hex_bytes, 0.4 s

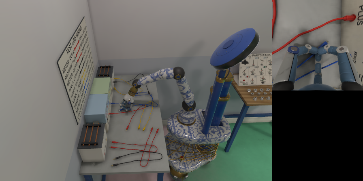R -140 1122 1154, -46 86 -23, -77 -26 59, 1, tips 0 -8 132, 6 4 130, -8 7 133. Base. Camera 1134, -2 63 78, 100 3 0

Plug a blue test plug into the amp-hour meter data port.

876841724800800800FFF8007F181D81D80E8227DD812824800800800
